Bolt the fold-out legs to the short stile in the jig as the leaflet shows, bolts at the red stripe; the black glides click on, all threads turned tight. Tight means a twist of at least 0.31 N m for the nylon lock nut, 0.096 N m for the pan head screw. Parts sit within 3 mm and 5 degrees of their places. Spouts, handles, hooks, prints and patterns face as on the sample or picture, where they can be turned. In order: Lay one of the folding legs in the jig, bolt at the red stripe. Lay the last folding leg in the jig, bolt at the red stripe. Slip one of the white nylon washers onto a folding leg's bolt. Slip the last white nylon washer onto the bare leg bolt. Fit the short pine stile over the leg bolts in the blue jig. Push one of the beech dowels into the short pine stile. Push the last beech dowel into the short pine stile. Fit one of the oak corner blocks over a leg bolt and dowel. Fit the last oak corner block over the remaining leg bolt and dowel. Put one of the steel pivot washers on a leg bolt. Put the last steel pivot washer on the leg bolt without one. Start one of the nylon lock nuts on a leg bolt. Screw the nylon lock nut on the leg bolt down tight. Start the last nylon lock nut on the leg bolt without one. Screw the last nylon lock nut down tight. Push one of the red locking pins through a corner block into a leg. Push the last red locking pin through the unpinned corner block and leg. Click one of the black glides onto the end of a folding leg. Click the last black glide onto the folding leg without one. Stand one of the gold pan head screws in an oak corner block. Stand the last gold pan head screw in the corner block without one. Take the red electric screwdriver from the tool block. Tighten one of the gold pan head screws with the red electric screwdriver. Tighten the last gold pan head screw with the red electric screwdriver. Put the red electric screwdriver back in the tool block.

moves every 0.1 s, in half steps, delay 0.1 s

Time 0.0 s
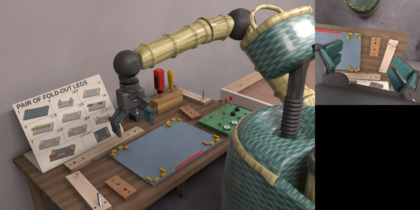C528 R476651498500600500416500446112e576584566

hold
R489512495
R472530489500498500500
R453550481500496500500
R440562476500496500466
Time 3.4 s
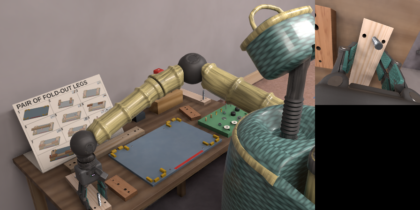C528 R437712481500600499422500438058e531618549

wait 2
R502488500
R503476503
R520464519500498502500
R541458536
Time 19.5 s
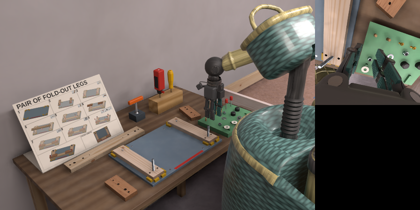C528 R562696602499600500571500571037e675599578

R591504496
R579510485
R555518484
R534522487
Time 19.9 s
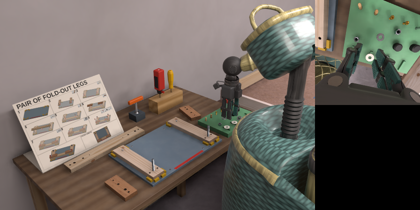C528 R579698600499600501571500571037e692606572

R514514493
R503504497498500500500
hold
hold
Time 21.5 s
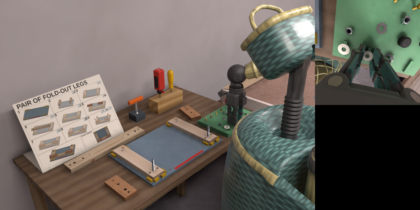C528 R583706600500600500571500571022e693609572

hold
hold
R498486500500500500490
R497474497
R486462489
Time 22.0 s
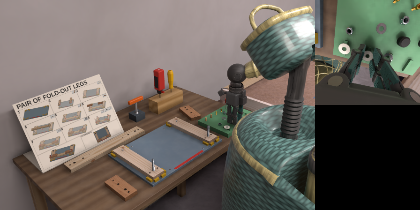C528 R582703600500600500571500571022e694608572

R470454477
R451454462
R440458449
R431464443
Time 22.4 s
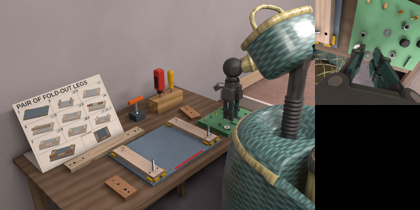C528 R573694592501600500571499571022e687600572

R429470443e440462513
R429474443
R429478443
R432486446
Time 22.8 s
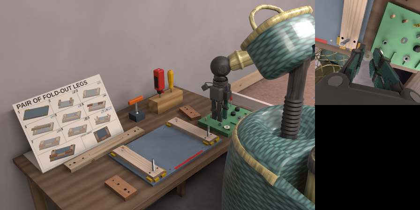C528 R558688580501600500571499571022e672591574

R439496451
R456508467
R475516482
R492514492
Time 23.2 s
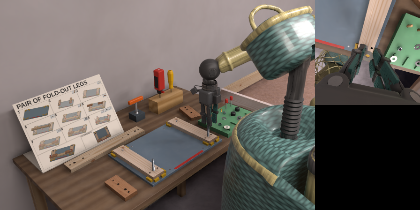C528 R549689572501600500571500571022e661587576

hold
hold
hold
R500504502502500500500
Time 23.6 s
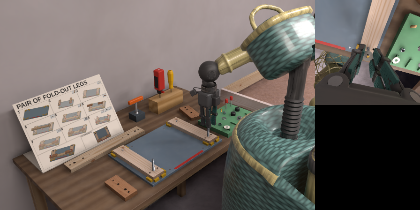C528 R548690572500600500571500571022e661587576

R500508502
R500510502
R498514502
R498524500
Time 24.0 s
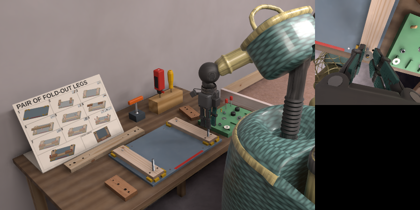C528 R548692573500600500571500571022e660587577

R498534500
R498542500
R500538502
R500536500
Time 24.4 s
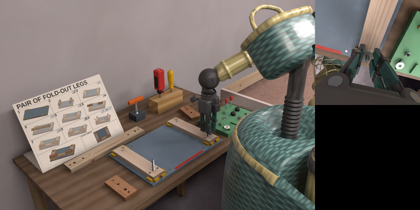C528 R548700572500600501571500571022e657590579

R498532500
R498520500
hold
hold
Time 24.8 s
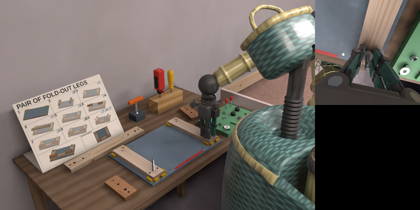C528 R548705572500600500571500571022e656591580

R500498500502500500514
hold
hold
R498500500
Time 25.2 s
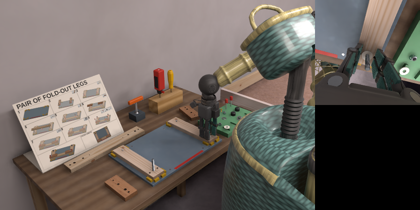C528 R548704572500600501571499571036e656591580

hold
hold
hold
R500488500
R500472500
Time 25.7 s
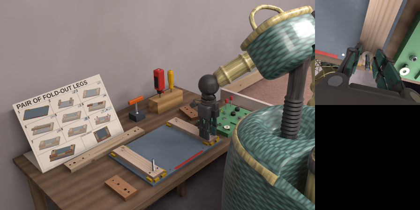C528 R548704573500600501571499571036e656591580

R502444498e525488487
R504420499
R511406507498500500500
R519408515
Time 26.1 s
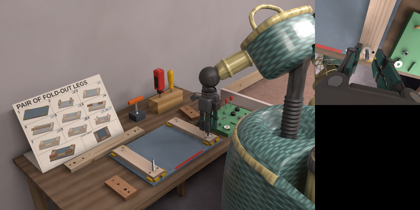C528 R549691573500600501571499571036e663587576

R540438530
R560480542
R567526548
R565556548
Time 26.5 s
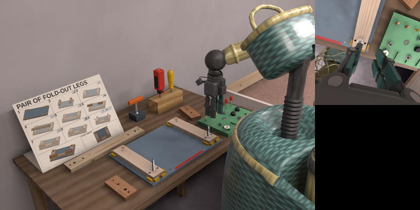C528 R559681580499600500571500571036e676590572

R556570542
R546570533
R530558521500500500500
R516544510e510528509
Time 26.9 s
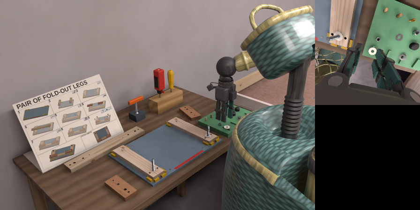C528 R570695589500600500571500571036e684600574

R505522503
hold
hold
hold
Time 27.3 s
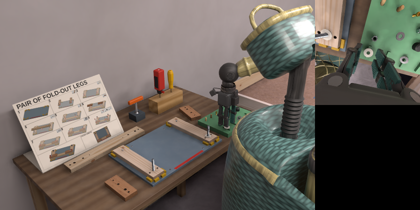C528 R571699589500600500571500571036e685602574

hold
R502510500
R504520501502500498500
R502526500
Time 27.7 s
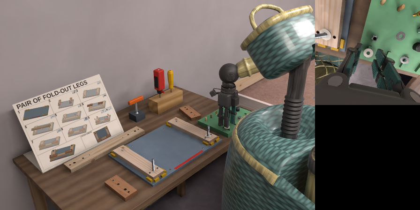C528 R572702590500600500571500571036e684602575

R500524500
R500516500
R500508500
hold
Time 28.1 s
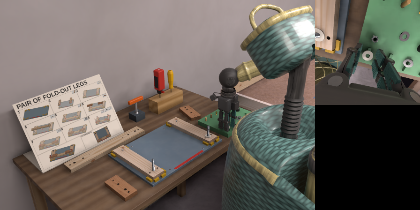C528 R572705590500600501571499570036e683603576

hold
R498498500500500500480
hold
hold
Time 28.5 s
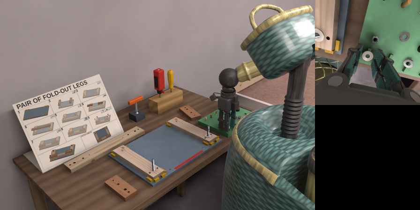C528 R572705590500600501571499570022e683603576

R500500500
hold
hold
R500500500500500500490
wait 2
R498500498
hold
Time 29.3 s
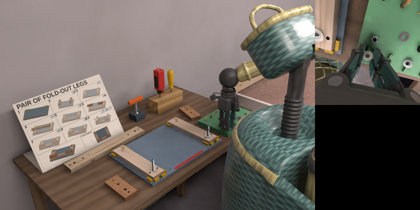C528 R572705590500600501571499570022e683603576

hold
hold
R500488500
R497476495
R487466475
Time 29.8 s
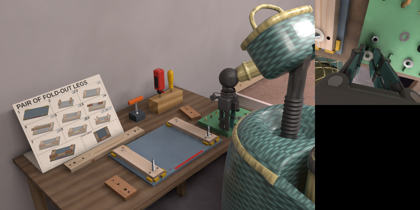C528 R572704590500600501571499570022e684602575

R473464449
R460466425
R448472412
R442478411
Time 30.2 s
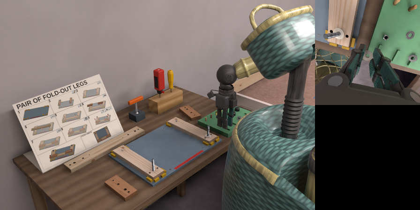C528 R566697578500600501571499571022e676594575

R438482412e426460508
R434484413e419462506
R431484417e411460504
R426484420e403458501
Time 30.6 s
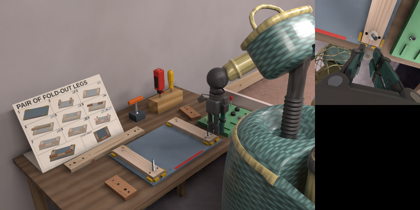C528 R552693559500600501571499571022e659585575

R423486423e398460499
R421488425e394466496
R416488428e391468492
R413488431e390474487
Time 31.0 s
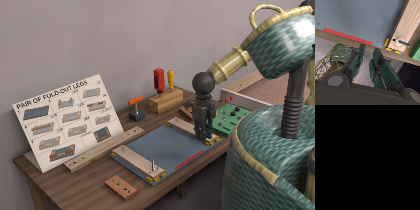C528 R536690542501600501571499571022e636576574

R410488434
R409490438
R407492442
R402494445
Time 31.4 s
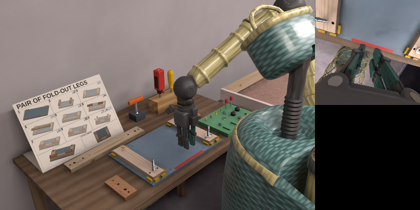C528 R518688528501600501571499571022e612571569

R401496449
R403500455
R412504464
R430510474
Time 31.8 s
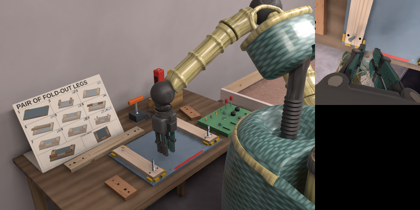C528 R497687518501600501571499571022e590572563

R455516483
R479512493
hold
hold
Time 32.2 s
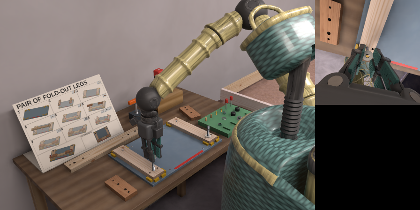C528 R489690514500600500571500571022e584573562

R498502502
R496508501500500502500
R496512499
R500514500
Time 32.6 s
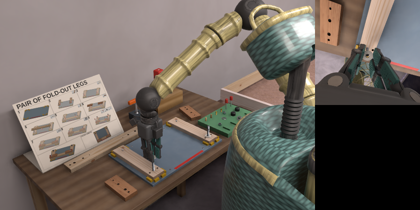C528 R489691515499600500571501571022e583574562

R500524500
R500536500
R500552500
R498556500500500500500
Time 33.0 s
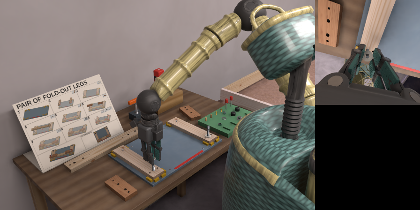C528 R489695515499600500571501571022e581576563

R498552500
R500552500
R500540500
R500526500
